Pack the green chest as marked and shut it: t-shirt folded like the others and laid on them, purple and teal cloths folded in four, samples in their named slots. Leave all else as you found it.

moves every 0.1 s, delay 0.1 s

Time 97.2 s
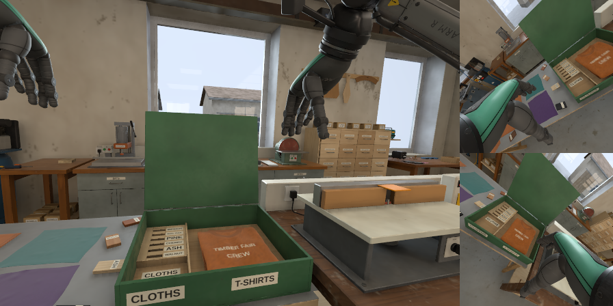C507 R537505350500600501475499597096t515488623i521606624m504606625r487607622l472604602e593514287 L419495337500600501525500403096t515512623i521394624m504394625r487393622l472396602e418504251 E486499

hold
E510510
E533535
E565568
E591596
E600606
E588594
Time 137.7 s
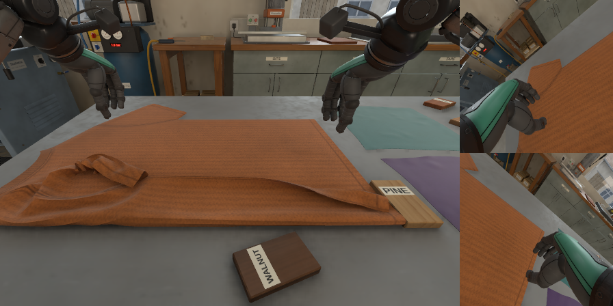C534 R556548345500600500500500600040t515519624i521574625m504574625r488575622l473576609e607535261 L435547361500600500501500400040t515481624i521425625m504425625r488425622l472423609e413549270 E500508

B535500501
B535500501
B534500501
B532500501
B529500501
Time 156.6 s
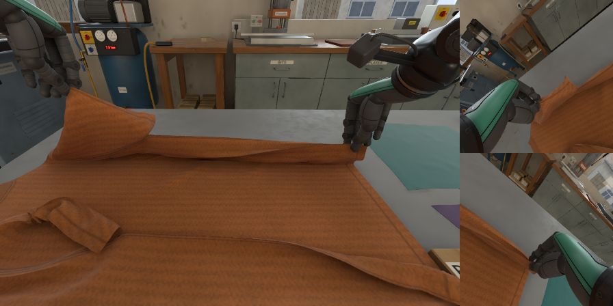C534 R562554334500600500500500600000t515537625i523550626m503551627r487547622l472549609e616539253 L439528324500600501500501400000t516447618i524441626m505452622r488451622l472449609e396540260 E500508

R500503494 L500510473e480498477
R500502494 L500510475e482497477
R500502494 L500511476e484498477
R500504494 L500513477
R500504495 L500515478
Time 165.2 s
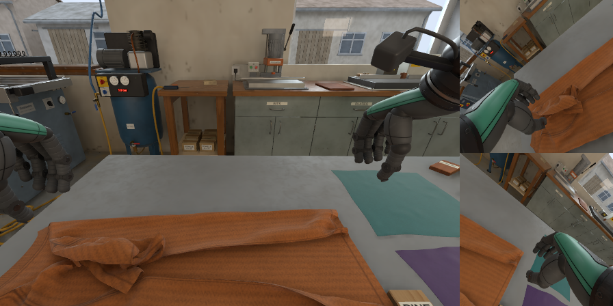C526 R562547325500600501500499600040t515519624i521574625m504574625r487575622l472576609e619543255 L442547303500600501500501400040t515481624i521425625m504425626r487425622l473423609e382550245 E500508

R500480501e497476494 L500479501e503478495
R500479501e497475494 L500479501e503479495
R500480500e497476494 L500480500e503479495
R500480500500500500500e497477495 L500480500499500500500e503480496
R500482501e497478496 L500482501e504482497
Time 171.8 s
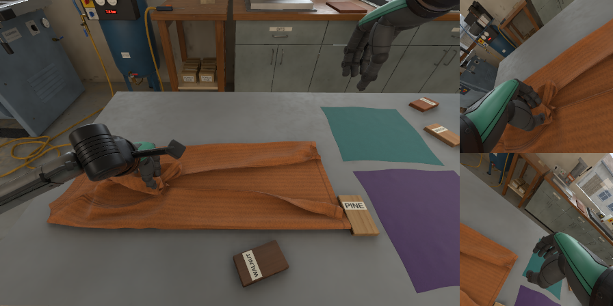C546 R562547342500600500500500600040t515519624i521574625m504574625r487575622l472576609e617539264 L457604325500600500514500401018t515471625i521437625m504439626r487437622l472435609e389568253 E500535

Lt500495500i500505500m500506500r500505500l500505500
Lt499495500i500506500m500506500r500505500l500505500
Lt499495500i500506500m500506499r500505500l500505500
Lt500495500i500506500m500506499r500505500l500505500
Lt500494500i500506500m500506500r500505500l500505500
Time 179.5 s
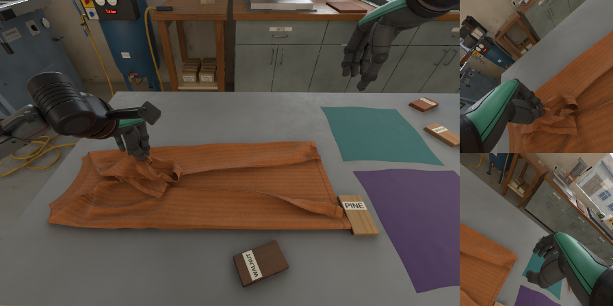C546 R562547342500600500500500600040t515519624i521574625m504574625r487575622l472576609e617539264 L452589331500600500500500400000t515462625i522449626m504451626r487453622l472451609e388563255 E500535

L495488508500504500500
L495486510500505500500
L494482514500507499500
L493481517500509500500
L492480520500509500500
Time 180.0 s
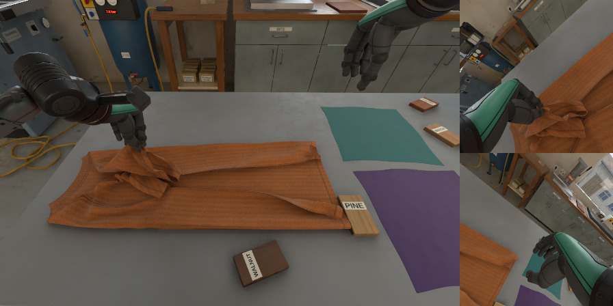C546 R562547342500600500500500600040t515519624i521574625m504574625r487575622l472576609e617539264 L450583336500600500492500400000t515462625i522449626m504451626r487453622l472451609e388561256 E500535

L493482521501509500500t502478492
L494484522501509500500
L494485523500508500500
L495486525500507500500
L495486526500507500500
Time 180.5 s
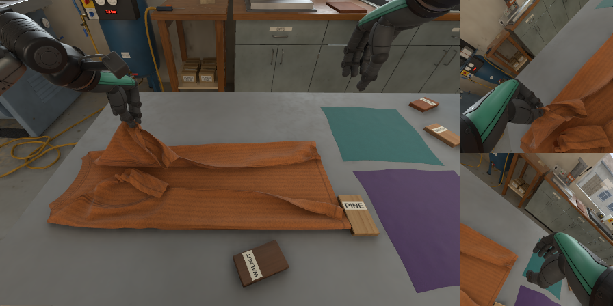C546 R562547342500600500500500600040t515519624i521574625m504574625r487575622l472576609e617539264 L447575346500600500477500403000t515462625i522449626m504451626r487453622l472451609e391559262 E500535

L495488527500507500500
L496489528501507500500
L497493528501506500500
L498495528501506500500
L498498528
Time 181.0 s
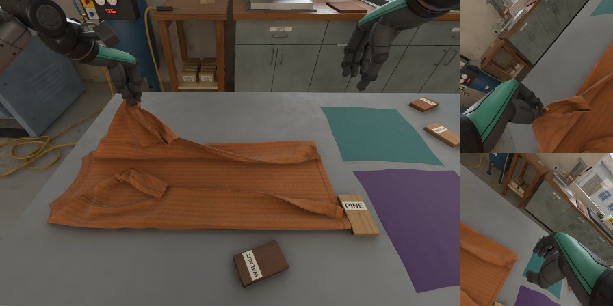C546 R562547342500600500500500600040t515519624i521574625m504574625r487575622l472576609e617539264 L445569360500600500465500406000t515462625i522449626m504451626r487453622l472451609e398557271 E500535

L498500528
L498502528
L499503527
L499504524
L500504520
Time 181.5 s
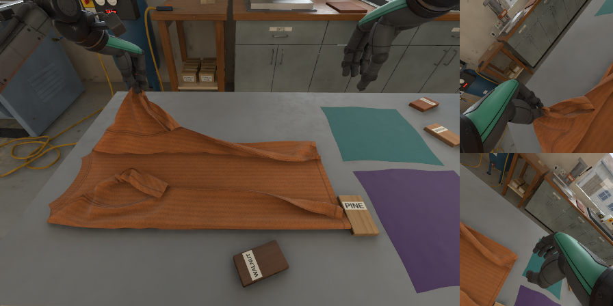C546 R562547342500600500500500600040t515519624i521574625m504574625r487575622l472576609e617539264 L444569374501600500462500407000t515462625i522449626m504451626r487453622l472451609e407554280 E500535

L500503515
L500502511500500500500
L499501506
hold
hold
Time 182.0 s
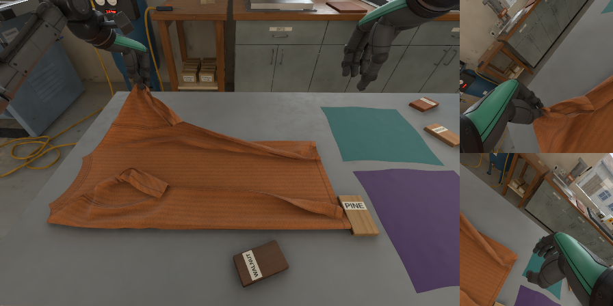C546 R562547342500600500500500600040t515519624i521574625m504574625r487575622l472576609e617539264 L444571382501600500462500407000t515462625i522449626m504451626r487453622l472451609e413552284 E500535

hold
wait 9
L500499496
L500498492e491500495
L500498487
L499497484
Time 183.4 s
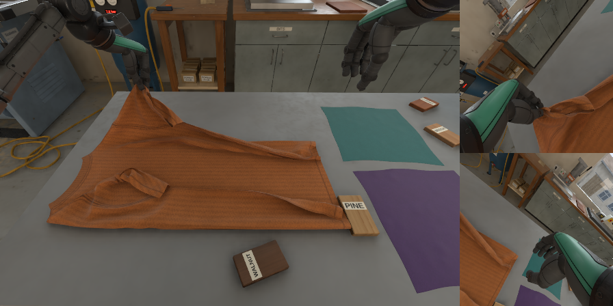C546 R562547341500600500500500600040t515519624i521574625m504574625r487575622l472576609e617539264 L444571380500600500462500407000t515462625i522449626m504451626r487453622l472451609e411552283 E500535

L499498479
L499498476
L499499473
L499500471
L498502470
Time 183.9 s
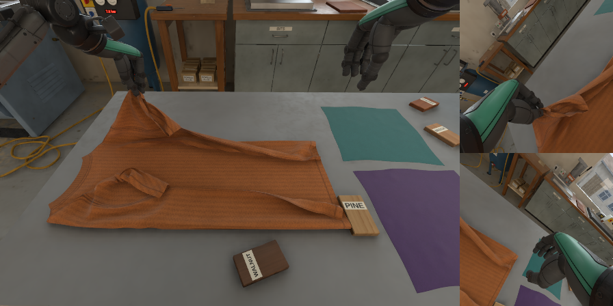C546 R562547341500600500500500600040t515519624i521574625m504574625r487575622l472576609e617539264 L443570370500600501462501407000t515462625i522449626m504451626r487453622l472451609e403555276 E500535

L498504471
L498507471
L499510471
L499512471
L499512473
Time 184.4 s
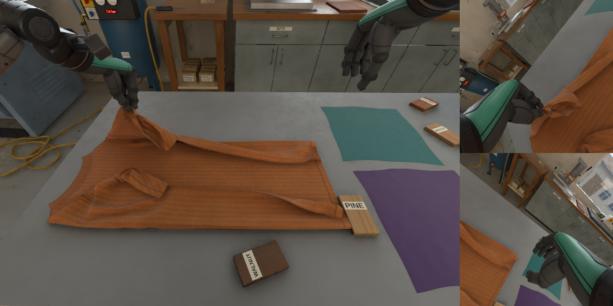C546 R562547341500600500500500600040t515519624i521574625m504574625r487575622l472576609e617539264 L443573355500600500462500407000t515462625i522449626m504451626r487453622l472451609e393558266 E500535

L500513474
L500514475e485497478
L500516476
L500519476
L500521477
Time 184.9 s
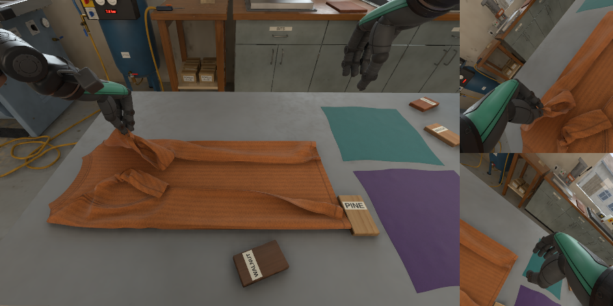C546 R562547341500600500500500600040t515519624i521574625m504574625r487575622l472576609e617539264 L442580342500600500462500407000t515462625i522449626m504451626r487453622l472451609e386558254 E500535

L500521478
L499522480
L500522481
L500522483
L500521485
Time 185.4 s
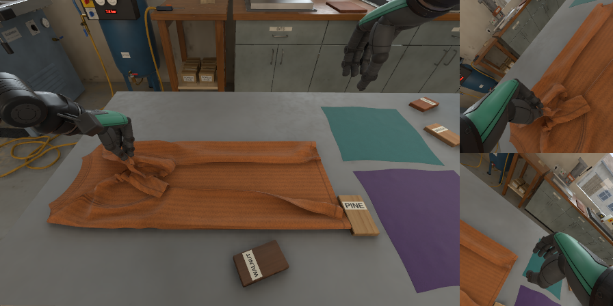C546 R562547341500600500500500600040t515519624i521574625m504574625r487575622l472576609e617539264 L442591332500600500462500407000t515462625i522449626m504451626r487453622l472451609e380556244 E500535

L500520488
L500517491
L500512493
L500508495
L499505497
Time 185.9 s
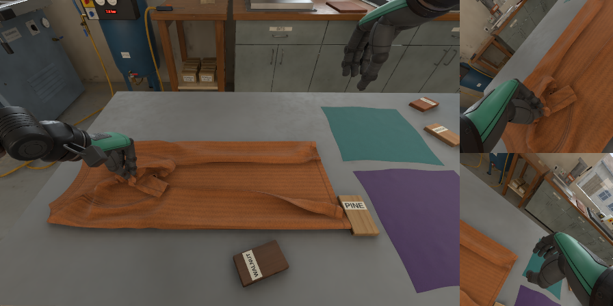C546 R562547341500600500500500600040t515519624i521574625m504574625r487575622l472576609e617539264 L442600326500600500462500407000t515462625i522449626m504451626r487453622l472451609e378554238 E500535

L500502499
hold
hold
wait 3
L499501498
L499502496
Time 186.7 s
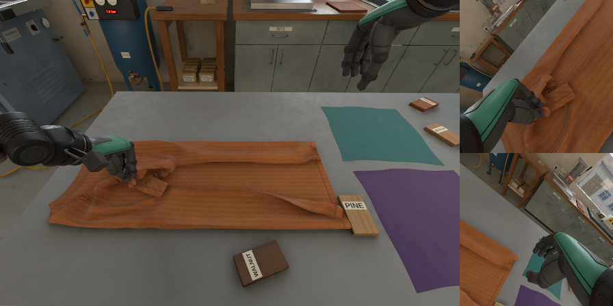C546 R562547341500600500500500600040t515519624i521574625m504574625r487575622l472576609e617539264 L442601325500600500462500407000t515462625i522449626m504451626r487453622l472451609e378554238 E500535

L499504494
L499504493
L498504494
L498503495
hold
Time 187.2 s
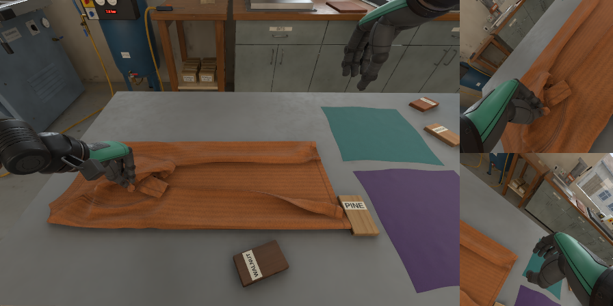C546 R562547341500600500500500600040t515519624i521574625m504574625r487575622l472576609e617539264 L442603323500600500462500407000t515462625i522449626m504451626r487453622l472451609e377552236 E500535

hold
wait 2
L500500499t502483494i499507497m500503498r500496501l499497501
L500499498t501502498i500491501m500487500r499485502l497486502
L499499498t500521500i500475501m500473500r499470501l498473501
L499499498t500527500i499474500m500470500r499470499l501472500
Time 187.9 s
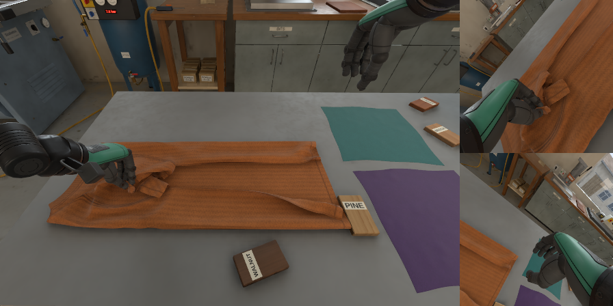C546 R562547341500600500500500600040t515519624i521574625m504574625r487575622l472576609e617539264 L442604322500600500462500407001t515461624i522445626m504445626r487444623l470442611e377551235 E500535

Lt500524500i499480499m500479499r501480498
L500500498i499489499l502490498
L499499498t500504499l502495498
L499499498t500501500l501497499
L499499498
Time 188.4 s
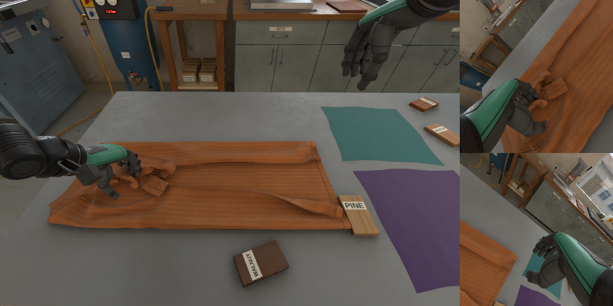C546 R562547341500600500500500600040t515519624i521574625m504574625r487575622l472576609e617539264 L441603321500600500462500407055t515488624i521419626m504418625r487418622l472416609e376550234 E500535

hold
L499499498
hold
L499499498
hold
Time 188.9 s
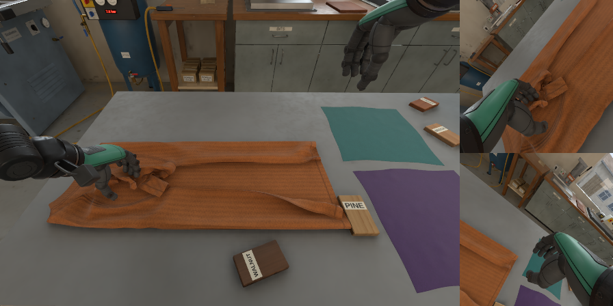C546 R562547341500600500500500600040t515519624i521574625m504574625r487575622l472576609e617539264 L441603320500600500462500407055t515489625i521419626m504418625r487418622l472416609e376549233 E500535

L500499498
L500499498
L499499498
L499499498
hold
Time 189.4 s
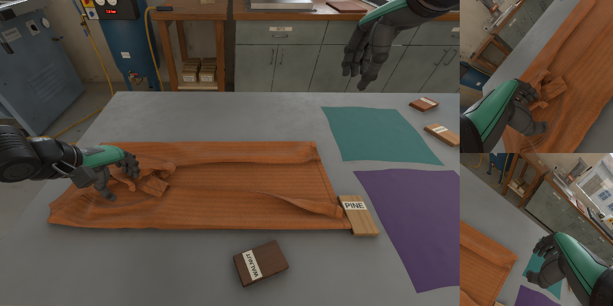C546 R562547341500600500500500600040t515519624i521574625m504574625r487575622l472576609e617539264 L440603319500600500462500407055t515489625i521419626m504418625r487418622l472416609e376548233 E500535

hold
L500500500
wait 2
L500496500
L499492499
L499488499
L499486499
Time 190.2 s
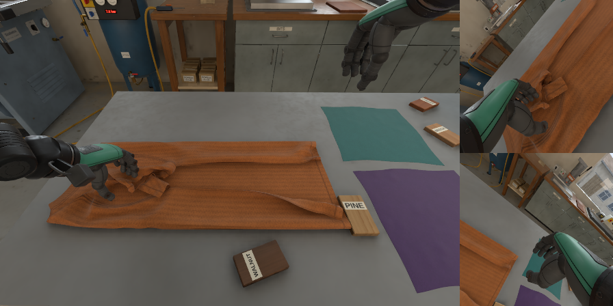C546 R562547341500600500500500600040t515519624i521574625m504574625r487575622l472576609e617539264 L440601319500600500462500407055t515489625i521419626m504418625r487418622l472416609e376547232 E500535

L500485499
L499485498
L499487498
L499489499
L500494500
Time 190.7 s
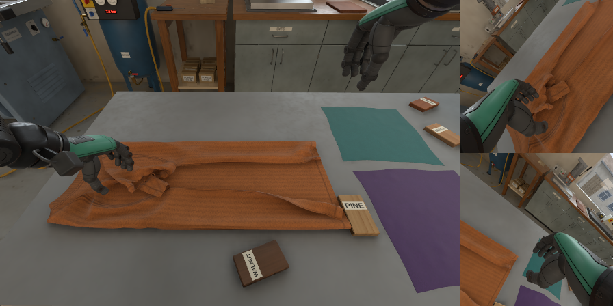C546 R562547341500600500500500600040t515519624i521574625m504574625r487575622l472576609e617539264 L440594318500600500462500407055t515489625i521419626m504418625r487418622l472416609e375544231 E500535

hold
hold
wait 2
R499501497500502500500t500499500i500501500m500501500r500501500l500501500 L502497501500501500500t500497500i500503500m500503500r500503500l500503500
R497503494500504500500 L503495502500502500500t500494500i500505500m500505500r500505500l500505500
R495505490500506500500 L505493504501503500500r500505500
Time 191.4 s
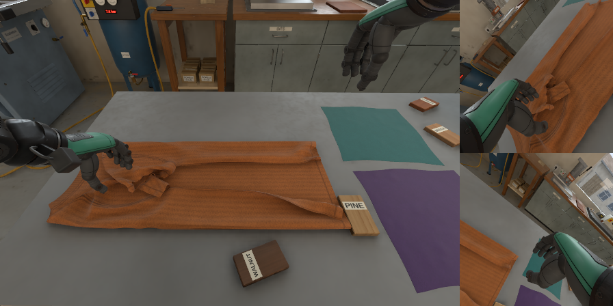C546 R562547341500600500501500600041t515519624i521574625m504574625r487575622l472577609e617539264 L440593319500600500462500407054t515488625i521419626m504419625r487419622l472416609e375544232 E500535

R493506488500508500500 L506491505501504500500t500496500i500504500m500504500l500504500
R491508485500511500500 L509488507500505500500t500496499i500503499m500501500r500502500
R489510483500513500500 L511487508500505500500t500499500i500501500m500501500
R488511481500515499500 L514486510500506500500m500501500
R487512479500516499500 L516485511500507500500
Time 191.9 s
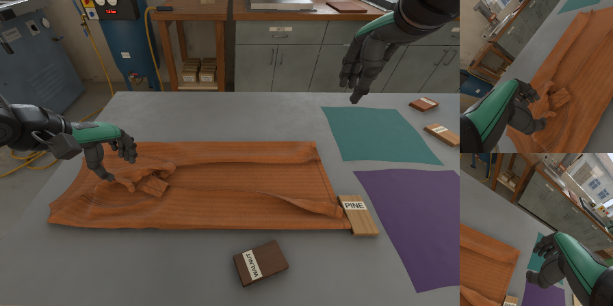C546 R558551335500600501517500599042t515518624i521575625m504575625r487576622l472577609e617539264 L444588321500600500456500410041t515481624i521425625m504424625r488424622l472422609e377549236 E500535

R485513479499517500500e493499509 L518486513500508500500
R485514480499517500500e492495510 L520489513500508500500
R485514483500517500500e491491511 L521493514500508500500
R485514485500517500500e488490513 L522495514500508500500
R485513487500515500500e488491513 L523498515500509500500
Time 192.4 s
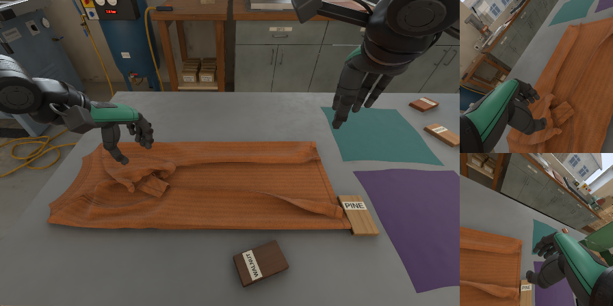C546 R551558325500600500544500590042t515518624i521575625m504575625r487576622l472577609e613538269 L453582328500600500444500417043t515482625i521424626m504425625r488424622l472422609e383558249 E500535

R485513488500513500500e488489512 L524499515501509500500
R485514488500512500500e487484511 L526501515500510500500
R485513488499512500500e487479510 L527499516500510500500
R485513489499513500500e485478511 L528499516500510500500
R485514489500513500500e484480511 L528501516501510500500
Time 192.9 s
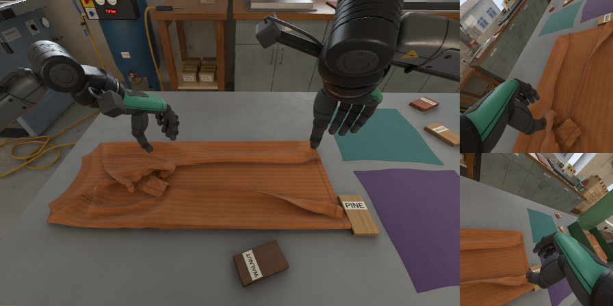C546 R543565319500600500564500577042t515518624i521575625m504575625r487576622l472577609e608531274 L465582335500600499431500427043t515482625i521424626m504425625r488424622l472422609e393564262 E500535

R485514490500512500500e481485512 L530502517501510500500
R485512491500512500500e482485511 L532500518501510499500
R486513491500512500500e480486511 L533501517500510499500
R486513491500512500500e480489511 L534501517500510500500
R485513492500512500500e478490511 L535501518501509500500
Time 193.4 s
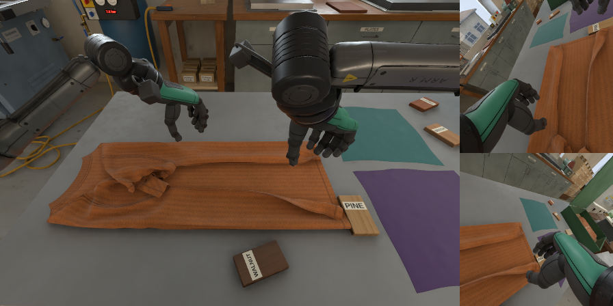C546 R536572314500600500579500561042t515518624i521575625m504575625r487576622l472577609e599523280 L480582344500600500420500441043t515482625i521424626m504425625r488424622l472422609e406565275 E500535

R484513493500513500500e476490511 L537502519501509500500
R484513493500513500500e475489510 L537503519501510500500
R485514493500512500500e475491509 L538503519501510500500
R485514494500511500500e476492508 L539504519500510499500
R486512496500511500500e476490506 L540504519500509499500
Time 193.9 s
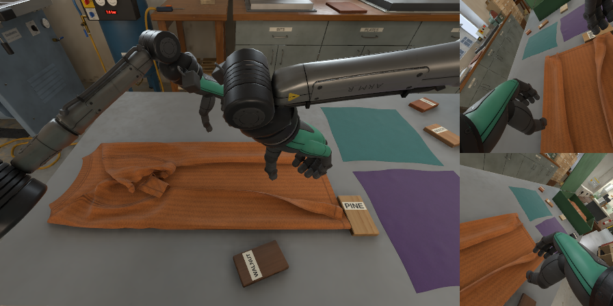C546 R528579310500600500591500542042t515518624i521575625m504575625r487576622l472577609e587518285 L499584354500600500411500455043t515482625i521424626m504425625r488424622l472422609e424563286 E500535

R487511497500511500500e478491506 L537505517500509500500
R488510498500510500500e481495505 L533503516501508500500
R490509498500508500500e485497504 L528503514501506500500
R492507499500506500500e487497503 L524503512501505500500
R494504500500505501500e491496501 L519502509501504500500
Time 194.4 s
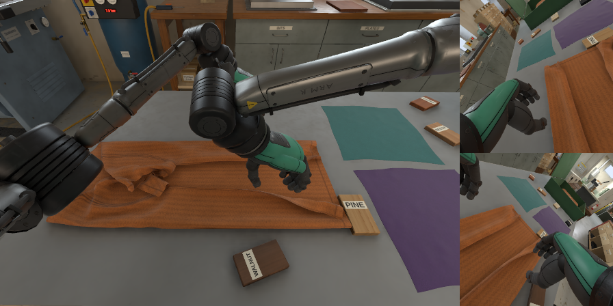C546 R522584308501600500597499526042t515518624i521575625m504575625r487576622l472577609e576514288 L516585362500600499405500469043t515482625i521424626m504425625r488424622l472422609e445556291 E500535

R495504499500504501500e491494500 L514502506501503500500
Re495497500 L507502503
hold
L500500500
R500500500
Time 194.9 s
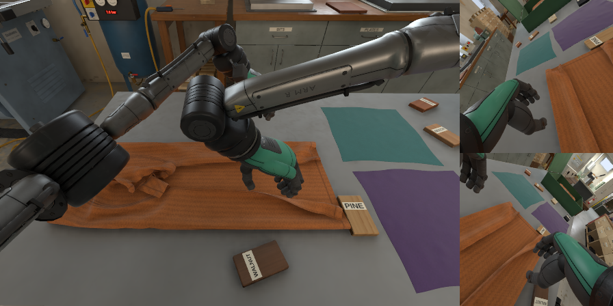C546 R520587309500600500598500520042t515518624i521575625m504575625r487576622l472577609e573513288 L522587365500600500404500473043t515482625i521424626m504425625r488424622l472422609e454552292 E500535

hold
B499497500
B498488500
B496476500
R503499499500500500500 L503500499500500500500 B495463500
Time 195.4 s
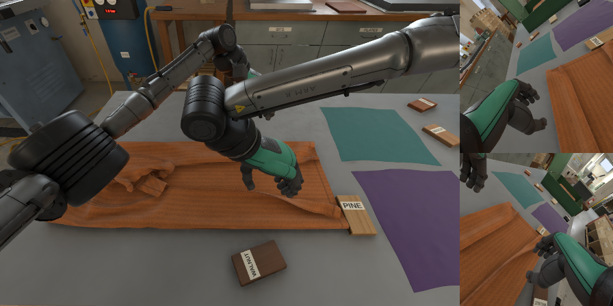C546 R520587309500600500598500521042t515518624i521575625m504575625r487576622l472577609e573513288 L523587365500600500404500473043t515482625i521424626m504425625r488424622l472422609e454552292 E500535

L505500499 B493453500
B492447500
B491445501
B492448501
B493454501
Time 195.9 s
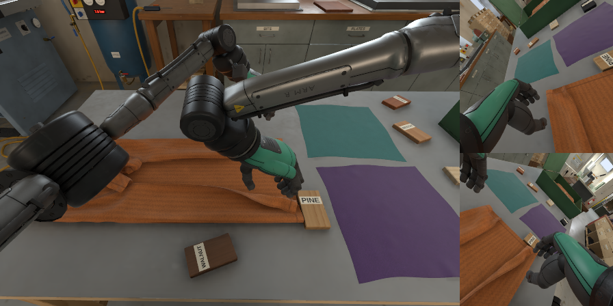C546 R520587309500600500598500520042t515518624i521575625m504575625r487576622l472577609e570513289 L522587365500600500404500473042t515482625i521424626m504425625r488424622l472422609e451553293 E500535

B494463500
B496475500
B498488500
hold
hold
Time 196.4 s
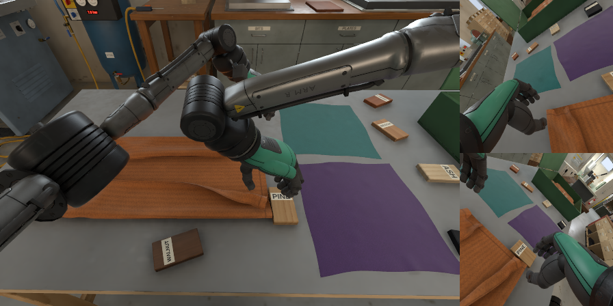C546 R519587309500600500598500520042t515518624i521575625m504575625r487576622l472577609e571513288 L522587365500600500404500473042t515482625i521424626m504425625r488424622l472422609e453552292 E500535

hold
hold
hold
R500502500 L500502500
R497505500e494497500 L497506500
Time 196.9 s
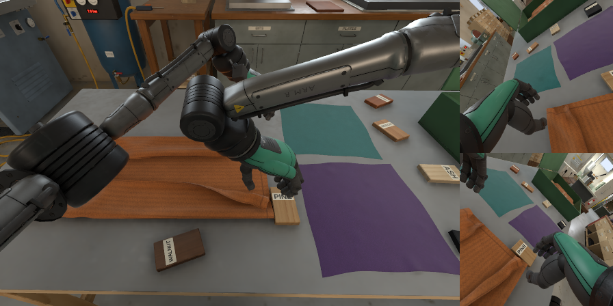C546 R520587309500600500598500520042t515518624i521575625m504575625r487576622l472577609e572513288 L522587365500600500404500473042t515482625i521424626m504425625r488424622l472422609e453552292 E500535

R495510500e491498501 L495510500
R495513500 L494513499
R496516500 L495515499
R496516501 L496516500
R496517500 L496517500
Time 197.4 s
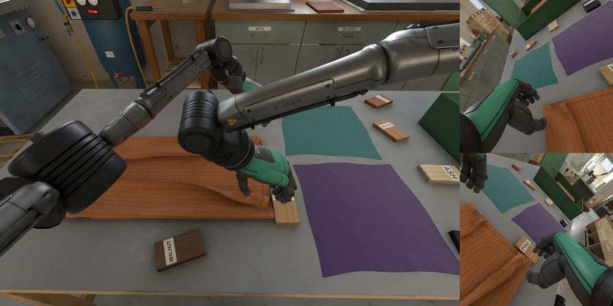C546 R518593309500600500598500520042t515518624i521575625m504575625r487576622l472577609e569514289 L520593365500600500404500473042t515482625i521424626m504425625r488424622l472422609e452556292 E500535

R496517499 L496517500
R497517500 L497517499
R498517500 L498516499500500501500
R499517500 L499517499
R500517500 L500517500
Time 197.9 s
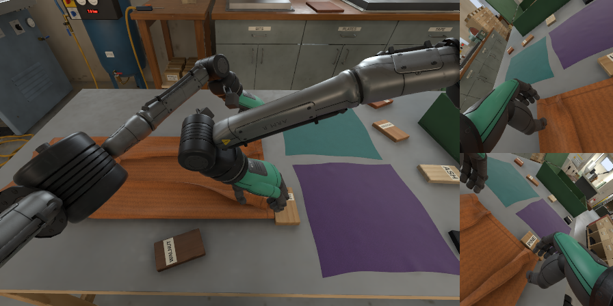C546 R516602309500600500598500520042t515518624i521575625m504575625r487576622l472577609e566519291 L519602365500600500404500473042t515482625i521424626m504425625r488424622l472422609e451559290 E500535

R500516500 L500517500
R500515499 L500515500
R500512499 L500512499
R500509500 L500508499
L500504500
